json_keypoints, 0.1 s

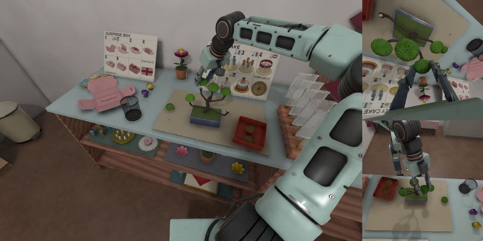R 635 26 235, 40 16 -90, -40 92 -2, 47. Camera 1 134 617, 70 -1 -72, -1 -100 0
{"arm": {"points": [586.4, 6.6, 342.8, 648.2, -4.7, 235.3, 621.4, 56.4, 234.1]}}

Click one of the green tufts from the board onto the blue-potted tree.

{"arm": {"points": [588.9, 8.3, 340.3, 649.0, 0.4, 232.7, 625.6, 54.2, 231.7]}}
